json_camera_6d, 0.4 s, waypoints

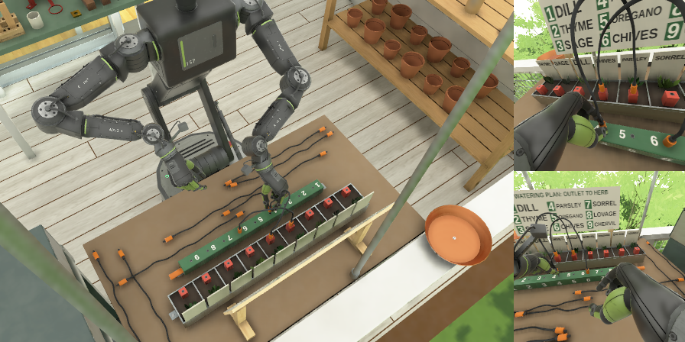R -176 33 1442, 58 34 74, 17 84 -52, 15, tips 15 26 125, 15 68 125, 7 43 74, -10 40 66, -21 40 59. L 46 121 1491, -19 80 57, -91 -36 20, 0, tips 16 -37 124, 16 -58 125, 6 -45 62, -10 -42 56, -22 -41 51. Base. Camera 2206, 3 -53 -85
{"right": {"position": [-0.176, 0.033, 1.442], "rotation": [0.797, -0.429, -0.426, 0.173, 0.837, -0.520], "gripper": 0.015, "thumb": [0.015, 0.026, 0.125], "index": [0.015, 0.068, 0.125], "middle": [0.007, 0.043, 0.074], "ring": [-0.010, 0.040, 0.066], "little": [-0.021, 0.040, 0.059]}, "left": {"position": [0.046, 0.121, 1.491], "rotation": [-0.362, 0.483, -0.798, -0.913, -0.356, 0.198], "gripper": 0.000, "thumb": [0.016, -0.037, 0.124], "index": [0.016, -0.058, 0.125], "middle": [0.006, -0.045, 0.062], "ring": [-0.010, -0.042, 0.056], "little": [-0.022, -0.041, 0.051]}, "base": [0.000, 0.000, 0.000]}

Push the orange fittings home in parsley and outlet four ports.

{"right": {"position": [-0.177, 0.036, 1.449], "rotation": [0.795, -0.420, -0.437, 0.154, 0.837, -0.524], "gripper": 0.015, "thumb": [0.015, 0.026, 0.125], "index": [0.015, 0.068, 0.126], "middle": [0.007, 0.043, 0.074], "ring": [-0.010, 0.041, 0.066], "little": [-0.021, 0.040, 0.059]}, "left": {"position": [0.046, 0.123, 1.492], "rotation": [-0.362, 0.481, -0.799, -0.913, -0.355, 0.200], "gripper": 0.000, "thumb": [0.023, -0.076, 0.103], "index": [0.024, -0.019, 0.102], "middle": [0.006, -0.045, 0.062], "ring": [-0.011, -0.043, 0.056], "little": [-0.021, -0.041, 0.051]}, "base": [0.000, 0.000, 0.000]}
